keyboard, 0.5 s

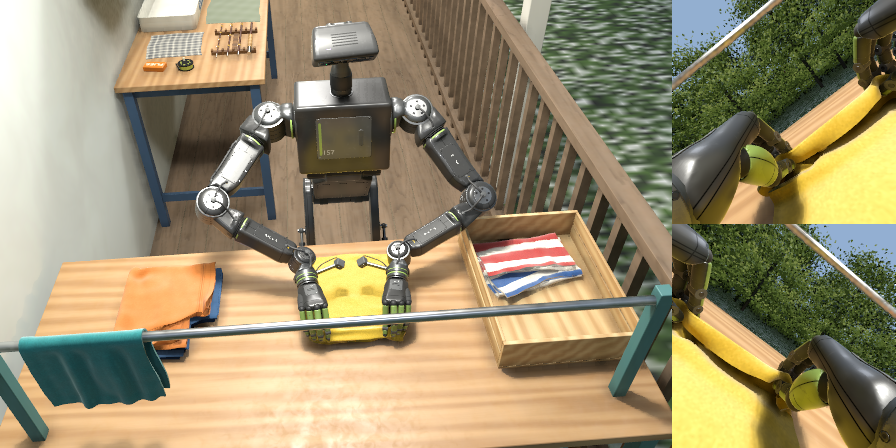R -69 1284 1014, 15 76 -64, 17 -65 -74, 0, tips 18 44 122, 22 60 127, 3 56 126, -13 50 122, -27 52 109. L 101 1285 1024, -9 76 -64, 9 65 76, 0, tips 15 -40 124, 22 -56 127, 1 -54 126, -12 -47 122, -27 -49 109. Base. Camera 2119, -2 66 75, 100 3 0

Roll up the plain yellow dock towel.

R> f4 w1 k1 L> a1 f4 w1 k1
